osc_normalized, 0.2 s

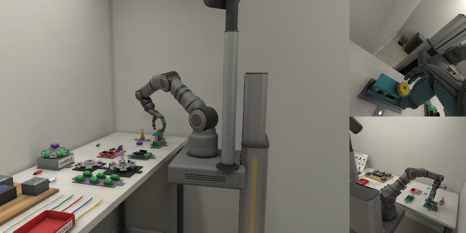R 356 -287 99, 0 0 -100, -94 34 0, 43, tips 13 11 104, 20 67 105, 5 67 105. Base. Camera -125 1271 436, 24 -96 -16, -97 -24 0

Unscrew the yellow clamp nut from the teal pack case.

[0.001, 0.000, -0.002, 0.000, 0.000, 0.000, -0.08, 0.000, 0.000, 0.000, 0.000, 0.000, 0.000, 0.000, 0.000, 0.000, 0.000, 0.000, 0.000]
